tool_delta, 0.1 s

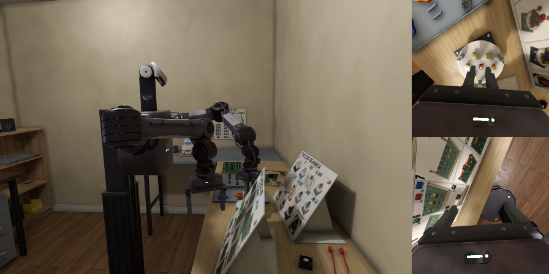R -10 381 810, 0 100 0, -95 0 -30, 110. L 194 448 1090, 0 100 0, 77 0 -63, 22. Base. Camera 545, 0 15 99, 100 3 0

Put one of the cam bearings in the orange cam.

R500500500 L516494477500500534513 B500500500
